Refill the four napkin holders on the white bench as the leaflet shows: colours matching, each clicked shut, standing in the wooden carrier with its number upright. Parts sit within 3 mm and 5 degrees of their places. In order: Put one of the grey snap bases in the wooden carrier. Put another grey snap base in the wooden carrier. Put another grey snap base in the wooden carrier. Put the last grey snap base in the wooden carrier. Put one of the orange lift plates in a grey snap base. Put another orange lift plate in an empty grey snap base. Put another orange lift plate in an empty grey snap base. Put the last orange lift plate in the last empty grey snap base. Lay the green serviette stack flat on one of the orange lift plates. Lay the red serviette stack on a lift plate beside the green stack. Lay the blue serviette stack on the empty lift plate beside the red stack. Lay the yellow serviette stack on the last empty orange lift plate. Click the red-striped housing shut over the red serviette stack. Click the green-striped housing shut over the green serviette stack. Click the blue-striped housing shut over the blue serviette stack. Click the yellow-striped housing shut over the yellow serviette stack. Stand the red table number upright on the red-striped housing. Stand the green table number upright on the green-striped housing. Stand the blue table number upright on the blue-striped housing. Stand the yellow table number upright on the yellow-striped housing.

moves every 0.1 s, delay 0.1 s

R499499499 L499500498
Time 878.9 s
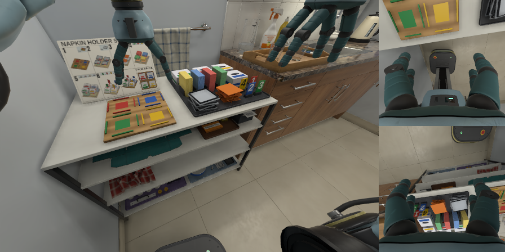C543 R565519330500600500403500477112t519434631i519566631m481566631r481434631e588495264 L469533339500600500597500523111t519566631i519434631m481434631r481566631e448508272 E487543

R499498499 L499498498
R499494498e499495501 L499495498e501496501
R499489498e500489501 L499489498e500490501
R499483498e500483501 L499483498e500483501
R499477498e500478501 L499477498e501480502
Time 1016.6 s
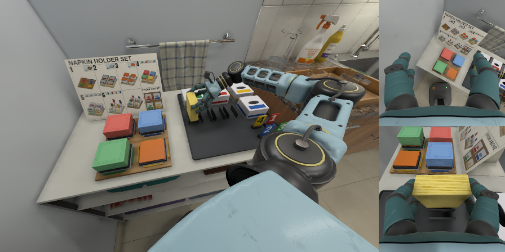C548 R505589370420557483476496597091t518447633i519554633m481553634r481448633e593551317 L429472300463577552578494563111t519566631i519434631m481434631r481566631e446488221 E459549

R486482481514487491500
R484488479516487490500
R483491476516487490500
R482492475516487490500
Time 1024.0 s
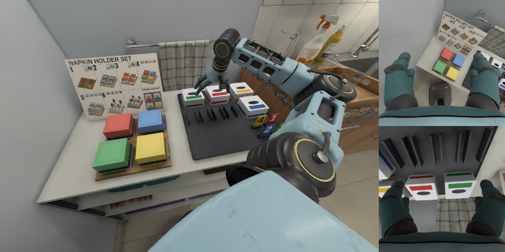C548 R532584387495595530401499487112t518424626i519576625m481576625r481424625e590550321 L429472300463577552578494563111t519566631i519434631m481434631r481566631e446487221 E459549

R550510543497502499500
R549515541496502498500
R546520538497502498500
R534525528498502498500
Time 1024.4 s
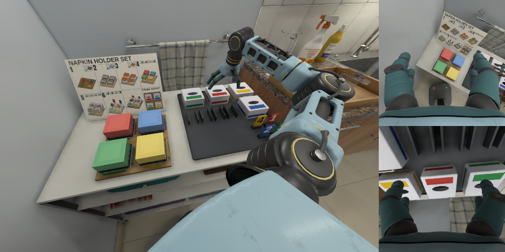C548 R548589402496597524401499489112t518424626i519576625m481576625r481424625e587550323 L429472300463577553578494563111t519566631i519434631m481434631r481566631e446487221 E459549

R522528517499501499500
R511522507
R504514502
R501506499
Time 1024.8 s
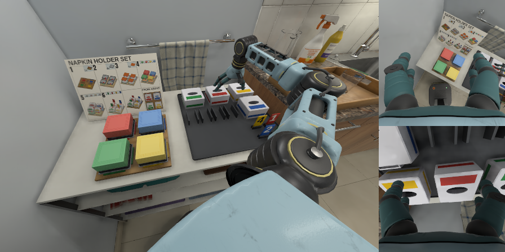C549 R556597408497597522401499490112t518424626i519576625m481576625r481424625e586550324 L429472300463577552578494563111t519566631i519434631m481434631r481566631e446487220 E459549

hold
hold
hold
B500499501
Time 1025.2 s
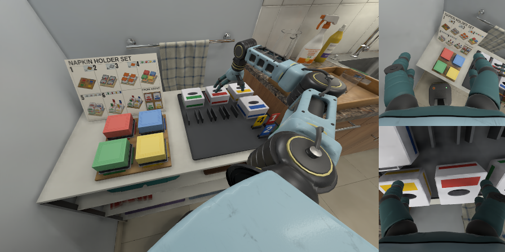C549 R556598408497597523401500490112t518424626i519576625m481576625r481424625e586550324 L429472300463577552578494563111t519566631i519434631m481434631r481566631e446487220 E459549

B500494511
R500499499 B500486526
B501481535
B501483532
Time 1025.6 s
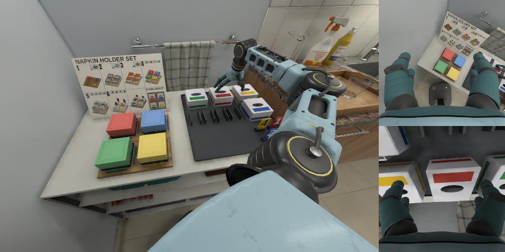C548 R556598408497597523401500490112t518424626i519576625m481576625r481424625e586550325 L429472300463577553578494563111t519566631i519434631m481434631r481566631e446488221 E459549

B500491517
R498497497500500499500
hold
hold
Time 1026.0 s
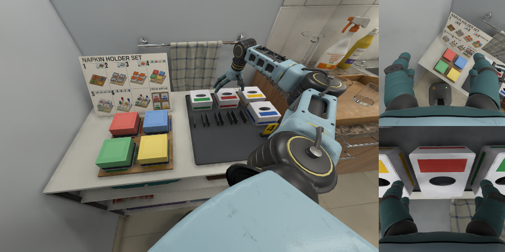C548 R556598408498597523401500490112t518424626i519576625m481576625r481424625e586550324 L428472299463577553578494563111t519566631i519434631m481434631r481566631e446487220 E459549

hold
hold
hold
hold
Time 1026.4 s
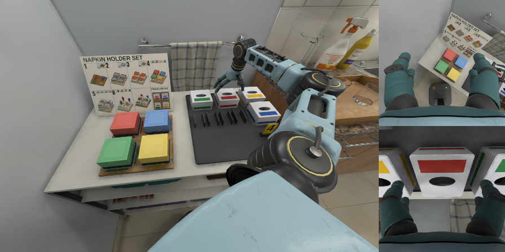C549 R556599408498597522401500490112t518424626i519576625m481576625r481424625e585550324 L429472300463577552578494563111t519566631i519434631m481434631r481566631e446487220 E459549

hold
R499509499
R499520500
R499527500
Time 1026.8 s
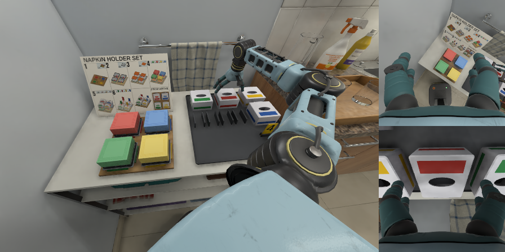C548 R556602408498597522401500490112t518424626i519576625m481576625r481424625e585551325 L429472300463577552578494563111t519566631i519434631m481434631r481566631e446488221 E459549

R499525499
R500517498
R500509498
hold
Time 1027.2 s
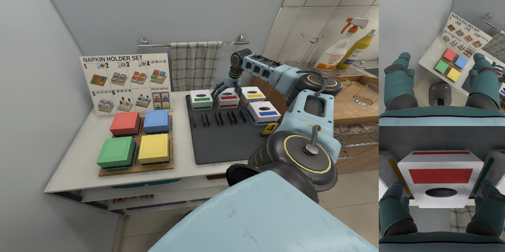C549 R556609408498597522401500490112t518424626i519576625m481576625r481424625e585551325 L429472300463577552578494563111t519566631i519434631m481434631r481566631e446487220 E459549

hold
hold
hold
Rt500513506i500490506m500490506r500513506 L500500498
R500500499t500514506
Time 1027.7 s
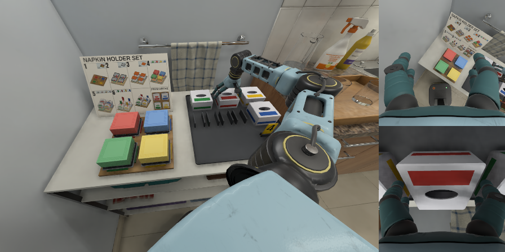C549 R556609408498597522401500490112t518426627i519574626m481574626r481426626e585551325 L429472300463577552578494563111t519566631i519434631m481434631r481566631e446487220 E459549

Rt500513504i500490505m500490505r500512505
Rt500501501i500497502m500495502r500504502
Rt500510504i500480507m500483506r500515505
Rt500522506i500462508m500465507r500533506
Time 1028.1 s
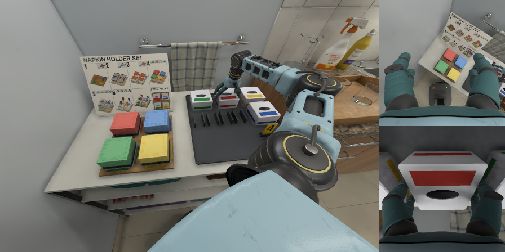C548 R556609409498597522401500490112t518433630i519570629m481567630r481435631e585551325 L429472300463577552578494563111t519566631i519434631m481434631r481566631e446488221 E459549

Rt500533505i500449505m500452504r500547503
R500499499t500532505m500454504
R500492499r500546503
R499480498m500454504
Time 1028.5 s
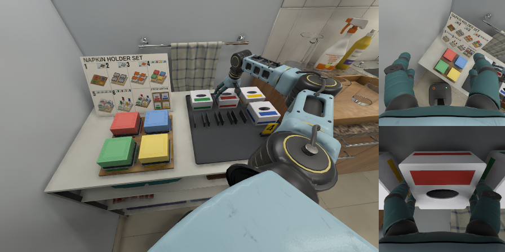C548 R556608408498597522401500490112t518436631i519568630m481565631r481437632e585551325 L429472300463577552578494563111t519566631i519434631m481434631r481566631e446488221 E459549

R495462494
R488449488
R477446480
R467451473
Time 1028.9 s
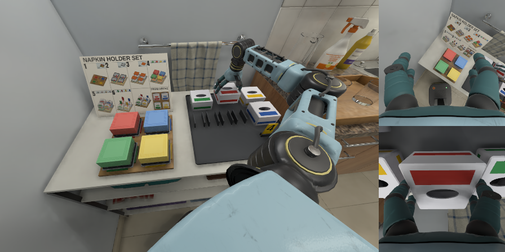C549 R552594405498597523401500490112t518436631i519568630m481565631r481437632e586550324 L429472300463577552578494563111t519566631i519434631m481434631r481566631e446487221 E459549

R459459467
R453466464
R449472462
R446477462
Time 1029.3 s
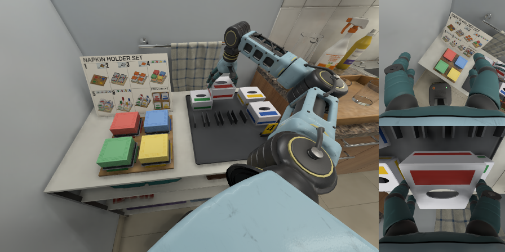C549 R537581394498597523400501490112t518436631i519568630m481565631r481437632e585549325 L429472300463577552578494563111t519566631i519434631m481434631r481566631e446488221 E459549

R444481463
R442484463e479491514
R441487464e475489516
R440489465
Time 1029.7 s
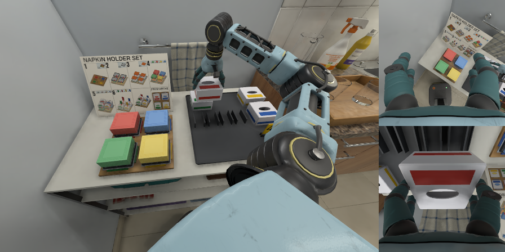C549 R517576382498597523400501490112t518436631i519568630m481565631r481437632e579546330 L429472300463577552578494563111t519566631i519434631m481434631r481566631e446488221 E459549

R439491467
R438493469
R437495470
R436496471
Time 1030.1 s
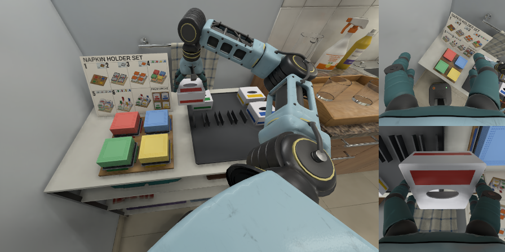C549 R496573372499597523400501490112t518436631i519568630m481565631r481437632e566542336 L429472300463577552578494563111t519566631i519434631m481434631r481566631e446488221 E459549

R435498473e451487512
R435500475
R435501477
R434502479
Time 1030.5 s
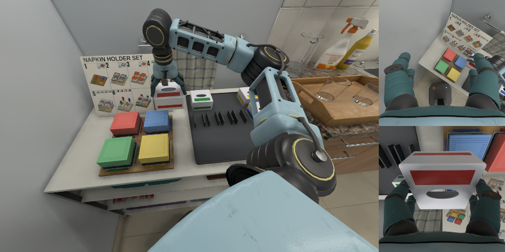C549 R476573364499597522400501490112t518436631i519568630m481565631r481437632e552539339 L429472300463577552578494563111t519566631i519434631m481434631r481566631e446488221 E459549

R434504481
R433506482i500452505
R433508483
R434511485e438499482
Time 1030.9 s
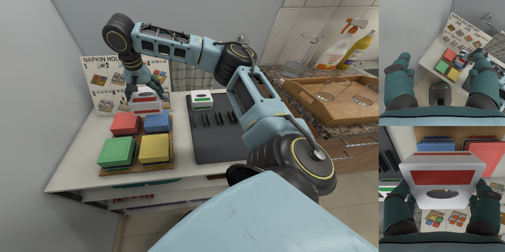C549 R450575358499598522400501490112t518436631i519568630m481565631r481437632e525537338 L429472300463577552578494563111t519566631i519434631m481434631r481566631e447487221 E459549

R435515487
R438519490
R450523492
R465525494
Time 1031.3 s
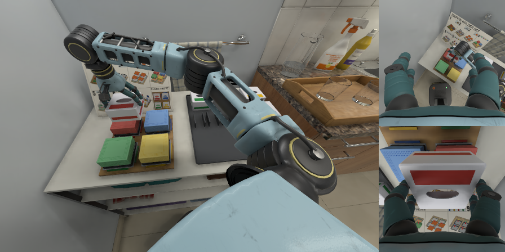C548 R429582354499598521400501490112t518436631i519568630m481565631r481437632e505538330 L429472300463577552578494563111t519566631i519434631m481434631r481566631e447488221 E459549

R481521497
R493515499
R499508500
R501504500
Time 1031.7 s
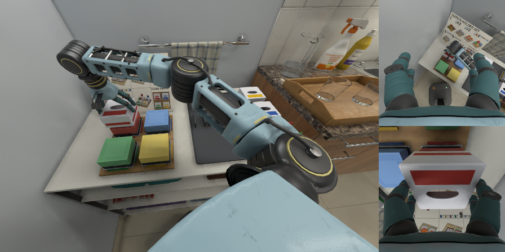C548 R424588354498598522401501490112t518436631i519568630m481565631r481437632e500541327 L429472300463577552578494563111t519566631i519434631m481434631r481566631e447488221 E459549

hold
hold
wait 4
R501501498
R502503498500500501500
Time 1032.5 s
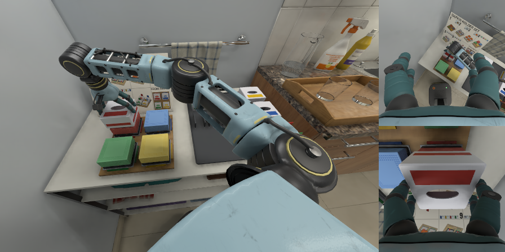C548 R424588354498597522401500490112t518436631i519568630m481565631r481437632e500542327 L429472300463577552578494563111t519566631i519434631m481434631r481566631e447488221 E459549

R502505498
R502505499
R501506499
R501506499
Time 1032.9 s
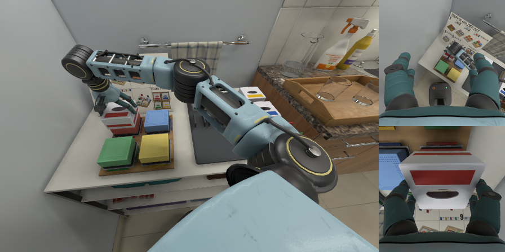C548 R425590354497597522401499490112t518436631i519568630m481565631r481437632e501543328 L429472300463577552578494563111t519566631i519434631m481434631r481566631e447488221 E459549

R501506499
R501506499
R501506499
R501506499
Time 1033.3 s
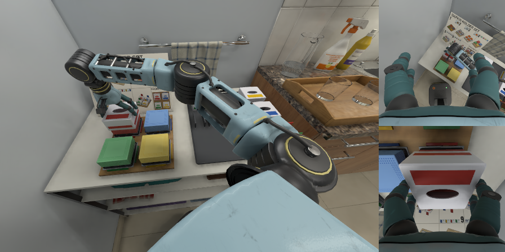C548 R425593354497597522401499490112t518436631i519568630m481565631r481437632e502544329 L429472300463577552578494563111t519566631i519434631m481434631r481566631e447488221 E459549

R501506499
R501506499
R500506499
R500506499
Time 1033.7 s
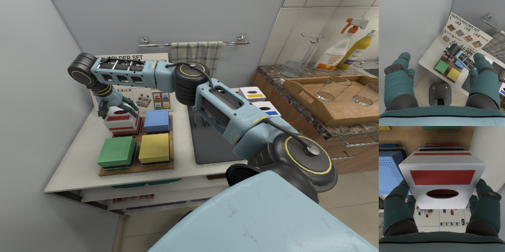C548 R425595354497597522401500490112t518436631i519568630m481565631r481437632e502545329 L429472300463577552578494563111t519566631i519434631m481434631r481566631e447488221 E459549

R500506499t501531505i500453505m500455504r500547503
R501506499
R501506499
R501506499
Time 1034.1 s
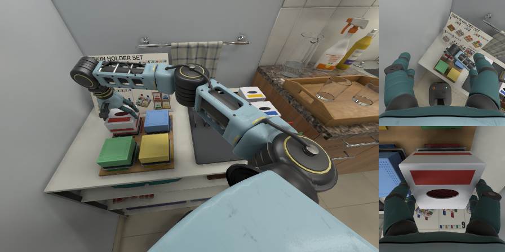C548 R425598354497597522401499490112t519436631i519568630m481565631r481437632e502546329 L429472300463577552578494563111t519566631i519434631m481434631r481566631e447488221 E459549

R501506499
R501506499
R501506499
R501506499
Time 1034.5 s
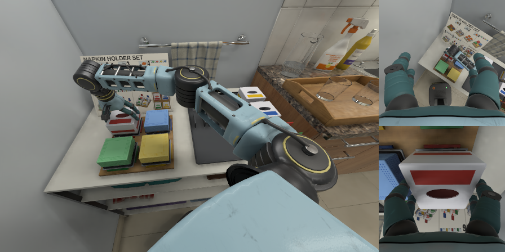C548 R425600354497597522401499490112t519436631i519568630m481565631r481437632e502548329 L429472300463577552578494563111t519566631i519434631m481434631r481566631e447488221 E459549

R500506499
R500506499e499501499
R501506499e498500499
R501505499
